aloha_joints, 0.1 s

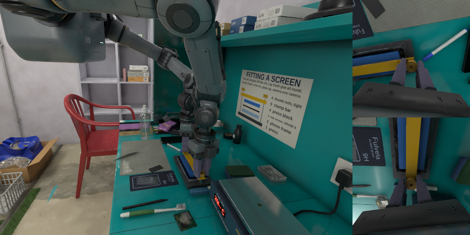R joints 88 23 -129 91 -50 -3 -135, 459 -159 807, 0 0 -100, 92 40 0, 26. L joints 65 13 -96 82 -76 -22 148, 424 29 806, 0 0 -100, 17 99 0, 26. Torso joints 466. Base. Camera 319 -706 1185, 8 95 -31, 100 -7 4
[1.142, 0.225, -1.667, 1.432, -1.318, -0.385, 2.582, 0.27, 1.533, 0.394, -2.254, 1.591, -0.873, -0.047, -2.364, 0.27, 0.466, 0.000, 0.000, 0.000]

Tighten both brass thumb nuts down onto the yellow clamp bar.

[1.239, 0.210, -1.813, 1.460, -1.219, -0.283, 2.205, 0.00, 1.447, 0.450, -2.105, 1.573, -0.982, -0.113, -2.000, 0.00, 0.465, 0.000, 0.000, 0.000]
